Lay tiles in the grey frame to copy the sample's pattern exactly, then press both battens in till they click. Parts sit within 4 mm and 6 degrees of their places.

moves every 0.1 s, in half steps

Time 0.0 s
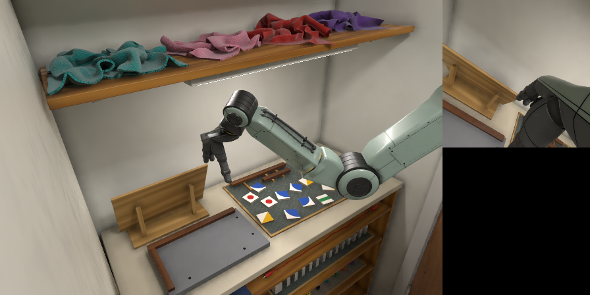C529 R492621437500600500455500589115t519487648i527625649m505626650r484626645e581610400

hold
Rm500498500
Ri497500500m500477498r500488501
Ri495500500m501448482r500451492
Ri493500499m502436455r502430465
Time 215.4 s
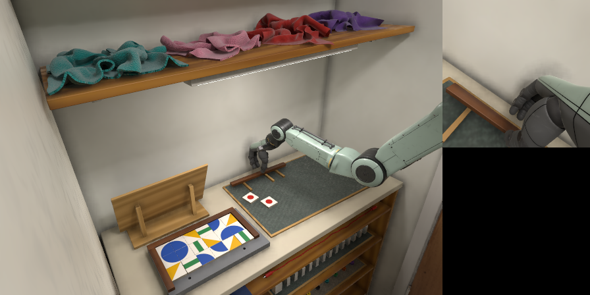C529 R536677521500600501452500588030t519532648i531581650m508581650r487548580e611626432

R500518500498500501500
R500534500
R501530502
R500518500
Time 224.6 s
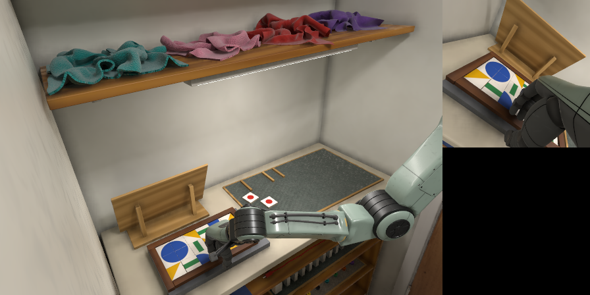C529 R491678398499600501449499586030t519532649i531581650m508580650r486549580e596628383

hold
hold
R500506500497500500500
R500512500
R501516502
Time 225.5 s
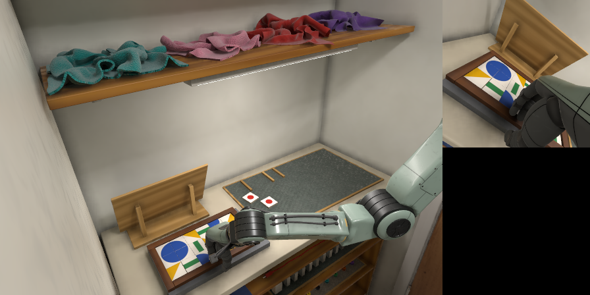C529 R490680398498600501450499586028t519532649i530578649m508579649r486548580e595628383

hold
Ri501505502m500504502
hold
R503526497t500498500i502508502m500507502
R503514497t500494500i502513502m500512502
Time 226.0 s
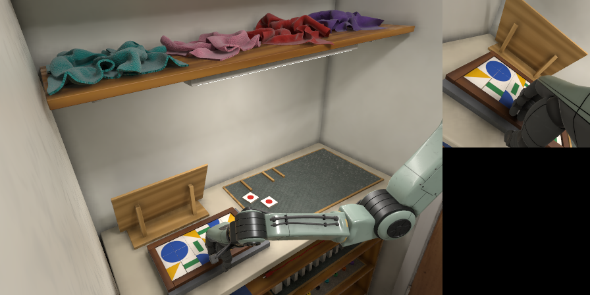C529 R491680398498600501450498586030t519531649i530579649m508580649r486549580e596628383

R504500499t500491500i502518502m500517502
R501486502t500489500i502522501m500520501
R501472504t500489500i501522499m500520500
R513452515t500489500i499509499m500509499
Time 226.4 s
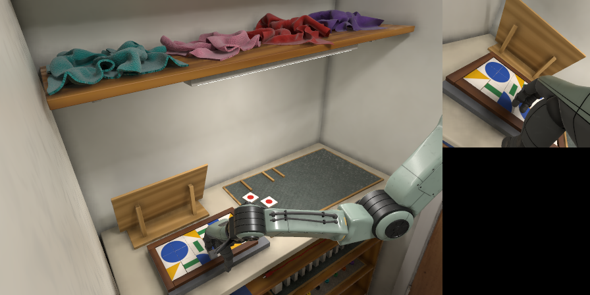C529 R491675398500600500449500586067t519518649i532604650m508604650r486548580e596628383

R529440531500498500500i499500499m500501499
R551448556500496500500i499495500m500496500
R572464581500496497500
R581480591500496497500t500499500
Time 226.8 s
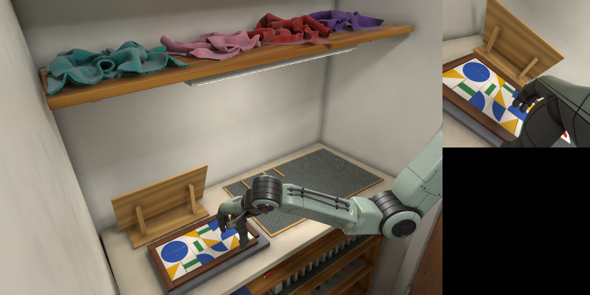C529 R504665412500600500447500585070t519512649i531601650m508601650r486548580e604633388

R584488594500494500500
R585490593500494500500
R585490593502496499500
R584492594502496499500
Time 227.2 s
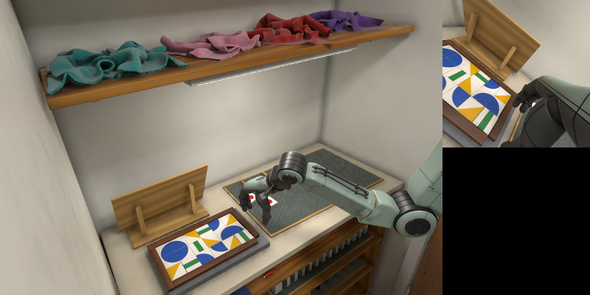C529 R523663432499600500444500583070t519512649i531601650m508601650r486548580e620639394

R582492593502494499500
R582492593
R580492587502496499500
R563494570
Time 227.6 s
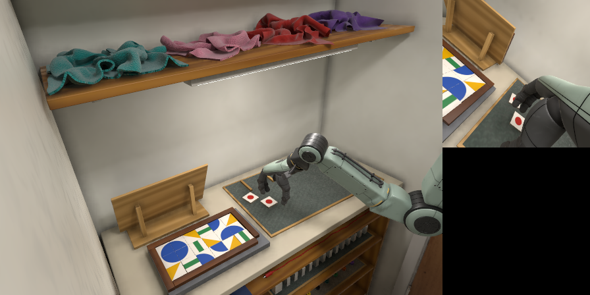C529 R542661451499600500440500580070t519512649i531601650m508601650r486549580e632642397

R544496549502498499500
R521498524
R505500506
hold
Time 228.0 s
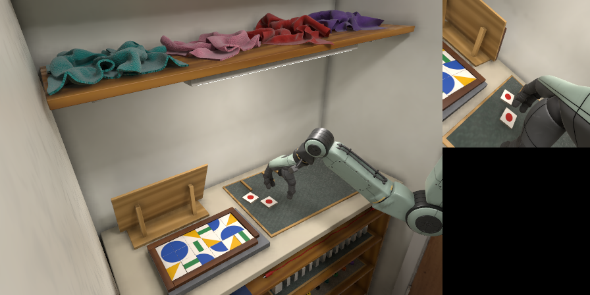C529 R546660456500600500440500580070t519512649i531601650m508601650r486549580e635642397

hold
hold
hold
hold
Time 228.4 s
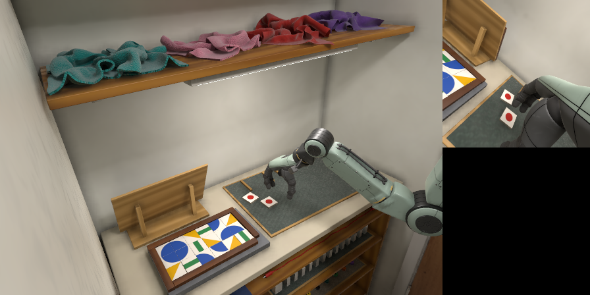C529 R546660456500600500440500580070t519512649i531601650m508601650r486549580e635642397

hold
hold
hold
hold
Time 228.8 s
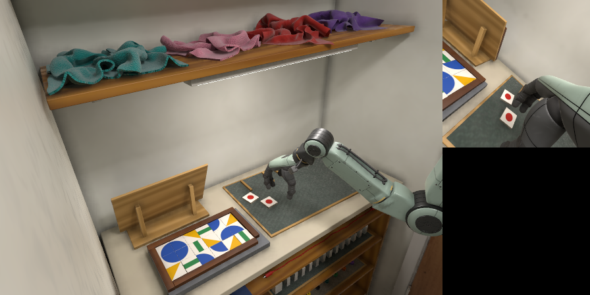C529 R546660456500600500440500580070t519512649i531601650m508601650r486549580e635642397

done
